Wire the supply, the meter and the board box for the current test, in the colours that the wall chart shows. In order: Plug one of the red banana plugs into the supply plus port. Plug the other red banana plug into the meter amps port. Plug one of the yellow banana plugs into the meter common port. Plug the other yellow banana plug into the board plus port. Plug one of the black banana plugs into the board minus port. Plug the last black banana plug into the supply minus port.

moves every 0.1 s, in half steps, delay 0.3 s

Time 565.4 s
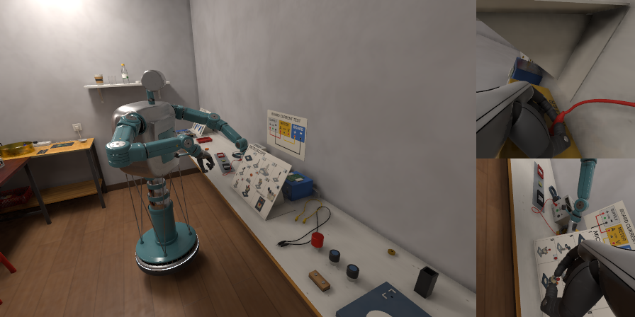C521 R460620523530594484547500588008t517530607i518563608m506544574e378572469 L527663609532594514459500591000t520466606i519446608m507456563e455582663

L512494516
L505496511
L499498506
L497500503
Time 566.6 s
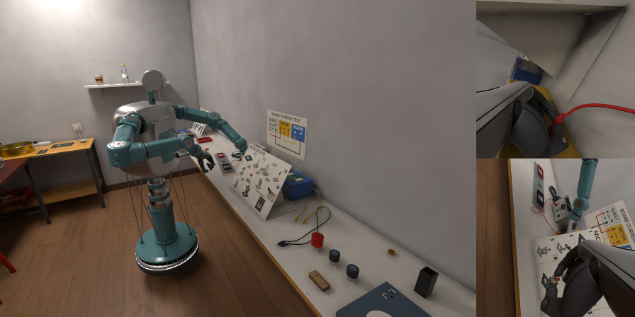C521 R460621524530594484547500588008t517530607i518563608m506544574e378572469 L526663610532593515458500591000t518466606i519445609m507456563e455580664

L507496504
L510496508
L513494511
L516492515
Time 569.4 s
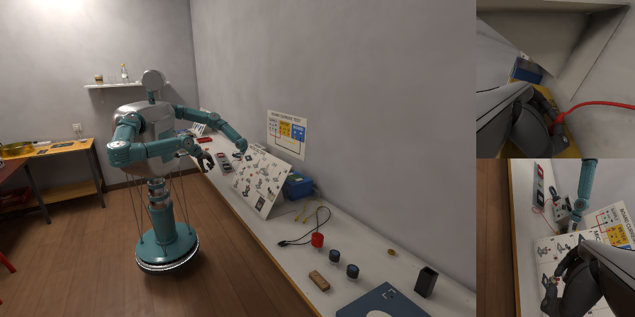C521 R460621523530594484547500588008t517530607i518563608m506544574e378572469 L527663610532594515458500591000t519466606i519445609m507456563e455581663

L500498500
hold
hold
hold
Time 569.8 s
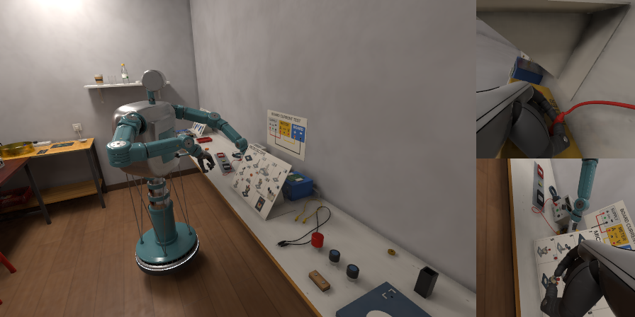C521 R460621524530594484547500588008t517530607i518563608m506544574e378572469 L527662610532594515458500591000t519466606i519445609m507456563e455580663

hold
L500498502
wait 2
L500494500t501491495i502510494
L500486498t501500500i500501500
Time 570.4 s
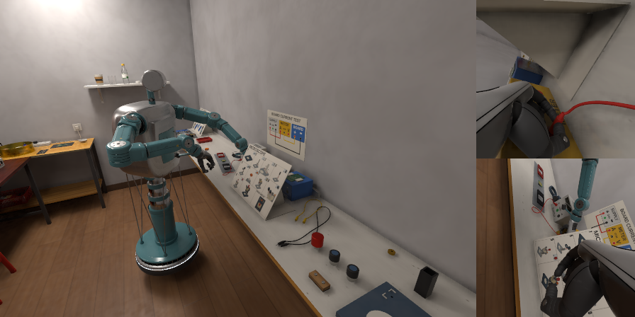C521 R460621524530594484547500588008t517530607i518563608m506544574e378572469 L527662610532594515458500591000t519466606i519445609m507456563e455580663

L497468497498500500500t500501500i500499500
L492448492497500503500t500502500i500499499
L484434477495500512500t499504500i499495499m500500502
L482430467492500518500t499506501i499491499m500501506
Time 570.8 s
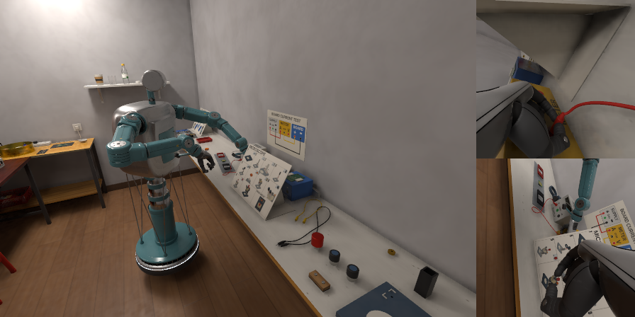C521 R460621524530594484547500588008t517530607i518563608m506544574e378572469 L527662610532594515458500591001t519466606i518445610m507456563e455579664

L482438467492500520500t498503500m500502507e506468499
L486454477495500515500t499500500m499501507
L492476485i500499500m499500505
L497492495499500502500m500499504
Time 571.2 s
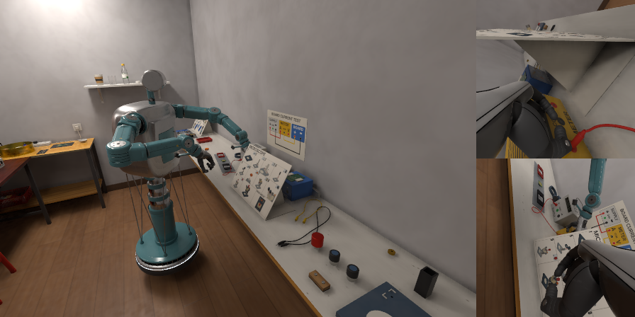C521 R460621524530594484547500588008t517530607i518563608m506544574e378572469 L524647605524597510458501591008t519471607i518439608m507456567e457572667

hold
hold
Lm500500501
hold
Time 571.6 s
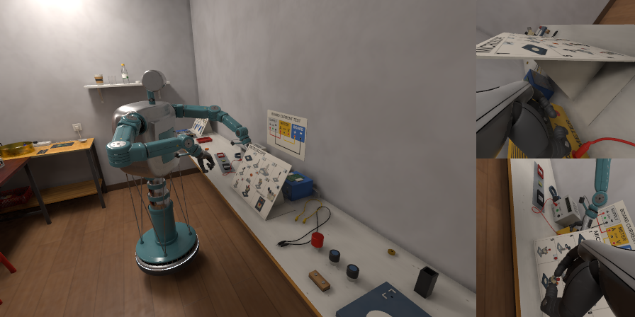C521 R460621524530594484547500588008t517530607i518563608m506544574e378572469 L522643602519598509458500591009t518470607i518436608m506457573e457568667

hold
L500504502
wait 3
L504516507503500495500
L508534517505500486500
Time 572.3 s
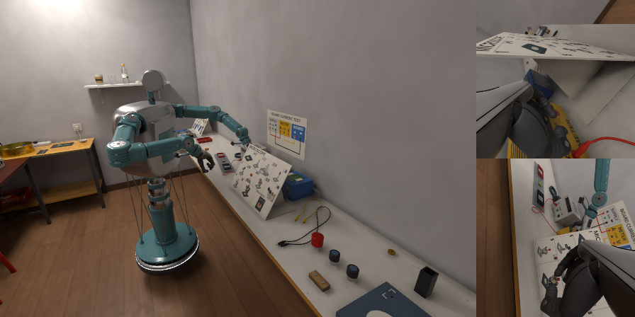C521 R460621524530594484547500588008t517530607i518563608m506544574e378572469 L523643602519598509457500591008t518470607i518436608m507457574e457569667

L510552526509500479500
L511560530511500479500
L509558522508502484500e495534495
L509550512504502489500
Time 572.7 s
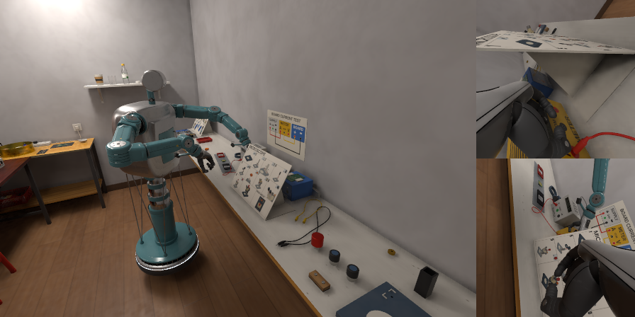C521 R460621524530594484547500588008t517530607i518563608m506544574e378572469 L524646604523597511457500590008t518470607i518436608m507457574e457570667

L508540508
L505532505
L502518501
L502506500
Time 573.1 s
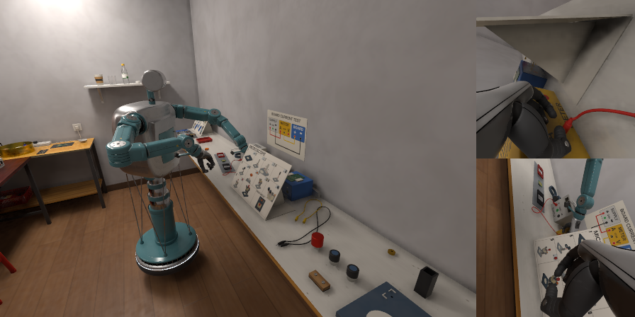C521 R460621524530594484547500588008t517530607i518563608m506544574e378572469 L526658609535592516458500591008t518470607i518436608m507457574e456575666

hold
hold
hold
Lt499499499i500502499
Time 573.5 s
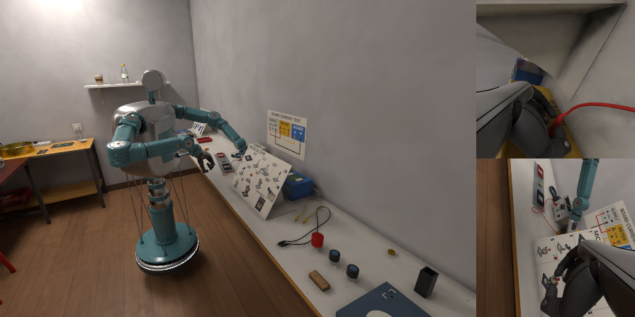C521 R460621524530594484547500588008t517530607i518563608m506544574e378572469 L527662610535592516458500591008t518470607i518436608m507457574e456579664

Lt500496498i501504498m500500498
L500500500499500502500t500499499i500501499m499500500
L500500500499500504500t500497499i500503499m500500498
L502502500499500504500t500495499i500504499m500500497
L502502500
L500500500499500502500t500502501i500498501m500500502
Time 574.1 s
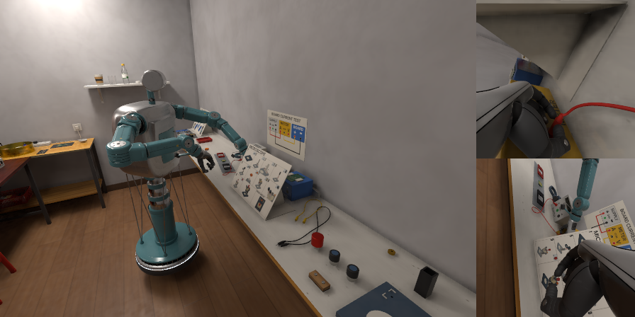C521 R460621524530594484547500588008t517530607i518563608m506544574e378572469 L527662610534593515458500591005t518468605i518438607m506457573e456579664

Lt500503502m500500502
Lm500500502
Lt500502501m500500502
Lt500500499
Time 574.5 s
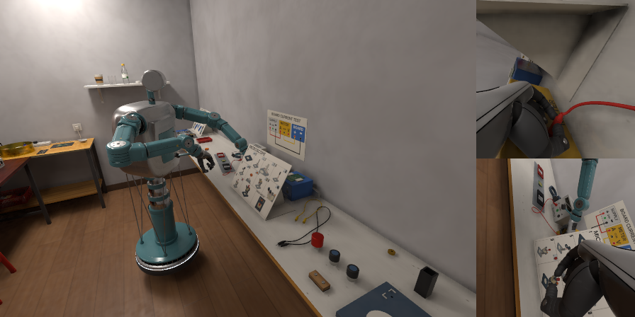C521 R460621524530594484547500588008t517530607i518563608m506544574e378572469 L527662610532593515458500591002t518466605i518441606m506457571e455580664

Lt500495500i500504501
Lt500495500
L500500502t500497500i500505500
Lt500502500i501505500
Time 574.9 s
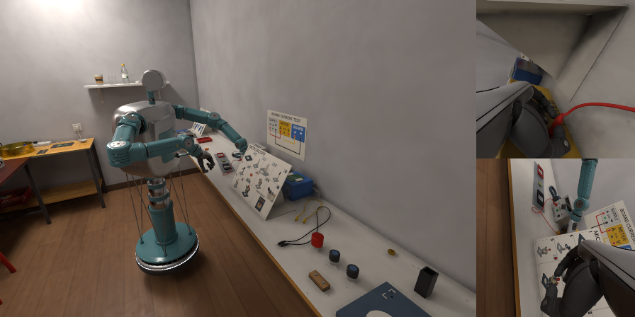C521 R460621524530594484547500588008t517530607i518563608m506544574e378572469 L527662610532594515458500591006t518469607i518438607m506457574e455580664

Lt500502499i500501499
Lt500494496i501506496m500499498
Lt501485492i502511492m500500497
Lt502482490i503515490m500500497
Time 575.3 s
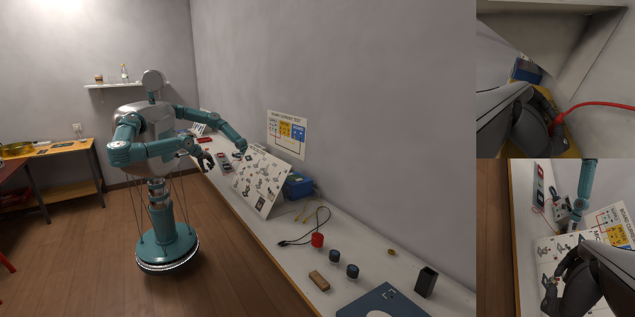C521 R460621524530594484547500588008t517530607i518563608m506544574e378572469 L527662610532594515458500591002t518467607i519443609m506457575e455580664

Lm500500497
Lt502483491i503516490m500500497
Lm500500497
Lm500500497
